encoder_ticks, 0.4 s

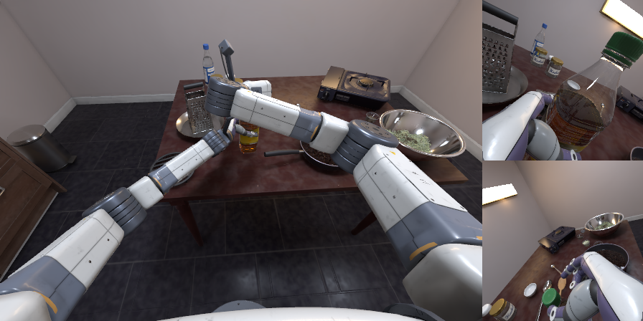R joints 75 13 -74 88 6 -112 157, 698 -88 301, 87 4 -50, 5 -100 0, 33, tips 15 14 125, 15 80 126, 6 44 74, -10 40 66, -22 39 60. L joints 52 9 -62 63 14 -25 109, 740 -87 109, 30 -84 -45, -94 -33 0, 72, tips 16 -3 125, 20 -90 126, 4 -91 125, -13 -93 122, -28 -90 109. Torso joints 662. Base. Camera 128 -6 611, 66 -5 -75, -7 -100 0
2906,2196,1211,3044,2112,773,3834,33,15,14,125,15,80,126,6,44,74,-10,40,66,-22,39,60,2643,2153,1346,2766,2211,1768,3291,72,16,-3,125,20,-90,126,4,-91,125,-13,-93,122,-28,-90,109,662,0,0,2048

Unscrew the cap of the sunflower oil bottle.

2890,2162,1205,2926,2089,864,3840,22,15,18,124,15,74,125,6,44,74,-10,41,65,-21,39,59,2642,2153,1347,2766,2210,1767,3292,58,20,-58,111,20,-67,125,4,-75,123,-13,-85,122,-28,-90,109,662,0,0,2048
